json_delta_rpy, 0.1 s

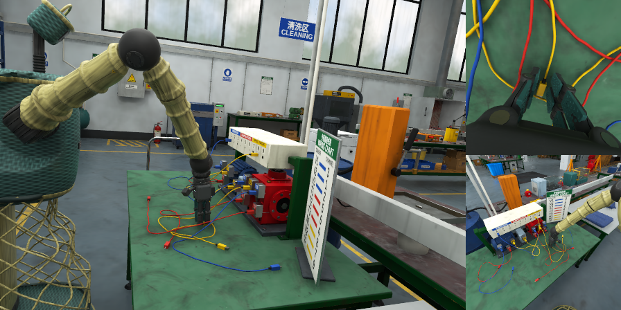R 688 -314 33, 10 1 -99, -8 100 0, 24. Base. Camera 390 -1522 533, 31 93 -18, 95 -29 10

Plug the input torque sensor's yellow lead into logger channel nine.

{"arm": {"position": {"x": 0.1, "y": 0.8, "z": -2.6}}}
